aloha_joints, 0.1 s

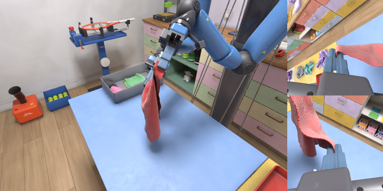R joints -18 -7 117 8 -47 -29, 547 -42 245, 81 36 -46, 53 -78 32, 2. L joints -35 16 119 -47 -95 -29, 568 71 382, 76 35 -54, -29 -57 -77, 2. Torso joints 777. Base. Camera 850 402 607, -42 -66 -62, -83 56 -3
[-0.613, 0.288, 2.076, -0.818, -1.661, -0.513, 0.02, -0.313, -0.130, 2.045, 0.132, -0.828, -0.505, 0.02, 0.777, 0.000, 0.000, 0.000]

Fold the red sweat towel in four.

[-0.603, 0.250, 2.120, -0.770, -1.638, -0.604, 0.00, -0.294, -0.133, 2.082, 0.123, -0.895, -0.614, 0.00, 0.777, 0.000, 0.000, 0.000]
